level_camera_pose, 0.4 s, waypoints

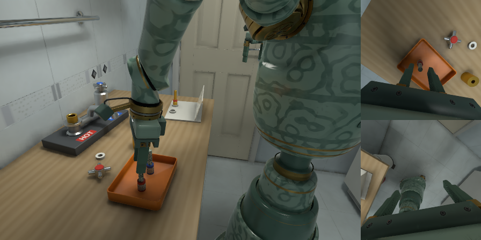R 361 206 1093, 0 100 0, 81 0 58, 110. L -83 320 411, -13 99 -5, -30 0 95, 36. Base. Camera 409, 2 45 89, 100 -3 0
R590551523500600500581500558110 L479580353487599495470500595036 B500500500

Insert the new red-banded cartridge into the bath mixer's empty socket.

L478568371487599497481500598036
